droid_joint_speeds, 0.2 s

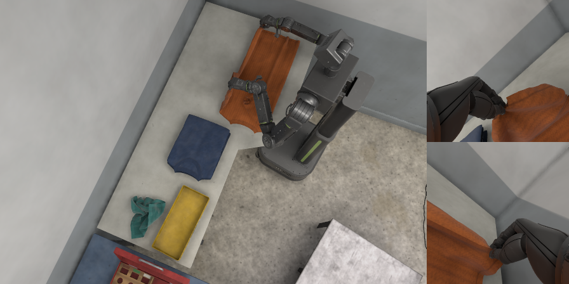R joints 2 31 -3 96 21 -36 12, 558 -352 889, 38 -2 -92, 92 -3 38, 0, tips 12 31 105, 18 42 105, 5 45 106, -11 38 103, -24 40 92. L joints 6 20 -31 127 -20 -76 45, 488 135 978, 38 4 -92, -91 -12 -39, 0, tips 12 -35 105, 18 -43 106, 4 -42 106, -11 -38 102, -23 -40 92. Torso joints 816. Base. Camera 67 918 2825, 17 -22 -96, -85 -53 -3

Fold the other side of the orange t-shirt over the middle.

[-0.17, -0.02, 0.07, 0.05, -0.05, 0.22, 0.00, 1.00, 0.000, 0.000, 0.000, 0.000, 0.000, 0.000, 0.000, 0.000, 0.000, 0.000, 0.000, 0.000, 0.000, 0.000, 0.000, -0.53, -0.15, 0.08, 0.25, -0.38, 0.32, -0.17, 1.00, 0.000, 0.000, 0.000, 0.000, 0.000, 0.000, 0.000, 0.000, 0.000, 0.000, 0.000, 0.000, 0.000, 0.000, 0.000, 0.000, 0.000, 0.000, 0.00]
